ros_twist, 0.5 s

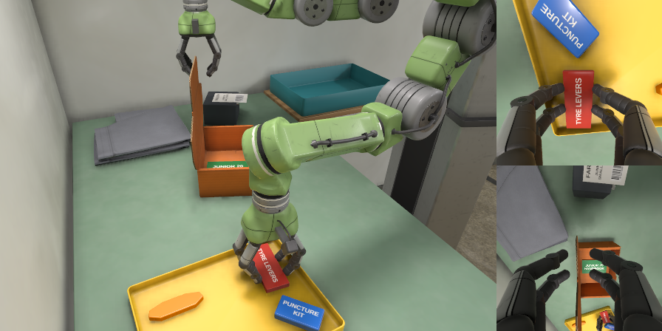R 511 -144 237, 0 0 -100, -100 1 0, 31, tips 18 -24 146, 18 24 147, -18 24 147, -18 -24 147. L 370 355 24, 0 0 -100, 96 26 0, 40, tips 18 26 146, 18 -29 146, -18 -28 146, -18 27 146. Base. Camera 427 812 540, -4 -84 -54, -100 5 0

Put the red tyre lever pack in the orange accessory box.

right_twist: {linear: {x: 0.000, y: 0.000, z: 0.000}, angular: {x: 0.00, y: 0.00, z: 0.00}}
right_gripper: {position: 0.032}
right_thumb: {thumb_x: 0.000, thumb_y: 0.000, thumb_z: 0.000}
right_index: {index_x: 0.000, index_y: 0.000, index_z: 0.000}
right_middle: {middle_x: 0.000, middle_y: 0.000, middle_z: 0.000}
right_ring: {ring_x: 0.000, ring_y: 0.000, ring_z: 0.000}
left_twist: {linear: {x: 0.009, y: -0.021, z: 0.145}, angular: {x: -0.01, y: 0.00, z: 0.07}}
left_gripper: {position: 0.025}
left_thumb: {thumb_x: 0.000, thumb_y: 0.000, thumb_z: 0.000}
left_index: {index_x: 0.000, index_y: 0.000, index_z: 0.000}
left_middle: {middle_x: 0.000, middle_y: 0.000, middle_z: 0.000}
left_ring: {ring_x: 0.000, ring_y: 0.000, ring_z: 0.000}
cmd_vel: {linear: {x: 0.000, y: 0.000}, angular: {z: 0.000}}
